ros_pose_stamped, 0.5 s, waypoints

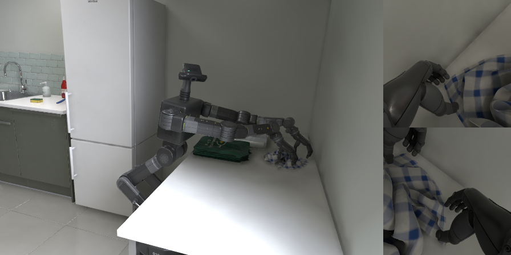R 685 91 839, 1 0 -100, 100 1 1, 57, tips 14 10 124, 21 83 126, 4 83 126, -13 83 122, -27 85 109. L 767 264 838, 2 0 -100, -99 14 -2, 57, tips 15 -11 125, 21 -83 126, 4 -83 125, -12 -83 122, -28 -85 109. Base. Camera 722 -1567 1450, -36 90 -26, 92 38 4
right_pose: {position: {x: 0.6851, y: 0.0915, z: 0.8394}, orientation: {x: 0.702, y: 0.712, z: 0.003, w: 0.002}}
right_gripper: {position: 0.0572}
right_thumb: {thumb_x: 0.0145, thumb_y: 0.0104, thumb_z: 0.1242}
right_index: {index_x: 0.0211, index_y: 0.0826, index_z: 0.1256}
right_middle: {middle_x: 0.0040, middle_y: 0.0826, middle_z: 0.1255}
right_ring: {ring_x: -0.0125, ring_y: 0.0834, ring_z: 0.1218}
right_little: {little_x: -0.0273, little_y: 0.0851, little_z: 0.1089}
left_pose: {position: {x: 0.7667, y: 0.2645, z: 0.8380}, orientation: {x: -0.657, y: 0.754, z: -0.005, w: 0.006}}
left_gripper: {position: 0.0573}
left_thumb: {thumb_x: 0.0152, thumb_y: -0.0107, thumb_z: 0.1246}
left_index: {index_x: 0.0209, index_y: -0.0833, index_z: 0.1257}
left_middle: {middle_x: 0.0038, middle_y: -0.0826, middle_z: 0.1254}
left_ring: {ring_x: -0.0123, ring_y: -0.0832, ring_z: 0.1218}
left_little: {little_x: -0.0280, little_y: -0.0851, little_z: 0.1089}
base: {forward: 0.0000, left: 0.0000, turn_left: 0.000}

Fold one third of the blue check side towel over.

right_pose: {position: {x: 0.6862, y: 0.0941, z: 0.8134}, orientation: {x: 0.702, y: 0.712, z: 0.002, w: 0.001}}
right_gripper: {position: 0.0578}
right_thumb: {thumb_x: 0.0146, thumb_y: 0.0105, thumb_z: 0.1243}
right_index: {index_x: 0.0213, index_y: 0.0835, index_z: 0.1259}
right_middle: {middle_x: 0.0038, middle_y: 0.0825, middle_z: 0.1255}
right_ring: {ring_x: -0.0129, ring_y: 0.0833, ring_z: 0.1215}
right_little: {little_x: -0.0272, little_y: 0.0852, little_z: 0.1089}
left_pose: {position: {x: 0.7675, y: 0.2626, z: 0.8140}, orientation: {x: -0.656, y: 0.754, z: -0.001, w: 0.002}}
left_gripper: {position: 0.0582}
left_thumb: {thumb_x: 0.0153, thumb_y: -0.0107, thumb_z: 0.1247}
left_index: {index_x: 0.0214, index_y: -0.0838, index_z: 0.1257}
left_middle: {middle_x: 0.0041, middle_y: -0.0825, middle_z: 0.1253}
left_ring: {ring_x: -0.0122, ring_y: -0.0836, ring_z: 0.1216}
base: {forward: -0.0003, left: 0.0000, turn_left: 0.000}
